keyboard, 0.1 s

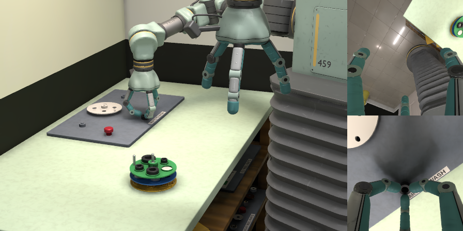R -95 609 1661, 0 100 0, 100 0 -9, 18, tips 0 -18 133, 15 8 132, -15 8 133. L 115 308 963, 0 100 0, -70 0 72, 142, tips 0 82 147, 71 -41 147, -71 -41 147. Base. Camera 1430, 0 34 94, 100 1 0

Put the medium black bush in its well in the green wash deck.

R> d3 r4 s17 q3 x15 thumb 0 1 0 index -1 -1 0 middle 0 -1 0
